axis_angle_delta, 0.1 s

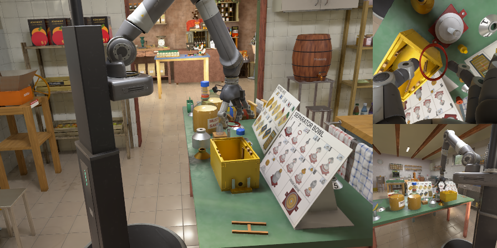R 449 -266 199, 2 0 -100, 99 17 2, 58, tips 0 -45 176, 30 117 163, 0 37 178, -30 117 163. Base. Camera -428 -1214 629, 52 79 -32, 82 -56 -4

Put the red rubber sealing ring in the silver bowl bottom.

position: 2.7 3.8 -1.9; rotation: 0.03 0.02 -1.00 3.0; gripper: 5.4; thumb: 0.0 0.1 0.0; index: 0.0 0.3 -0.3; middle: 0.0 -0.3 0.0; ring: 0.0 0.3 -0.3
base: 0.0 0.0 0.0
